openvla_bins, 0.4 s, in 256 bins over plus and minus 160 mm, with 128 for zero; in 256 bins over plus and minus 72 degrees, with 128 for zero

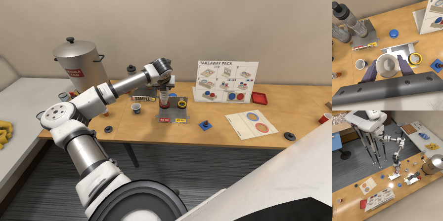R -11 -128 726, 2 16 99, 100 4 -3, 53. Base. Camera 707, 0 -67 -74

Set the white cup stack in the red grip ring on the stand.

129 147 153 129 128 128 117 128 128 128
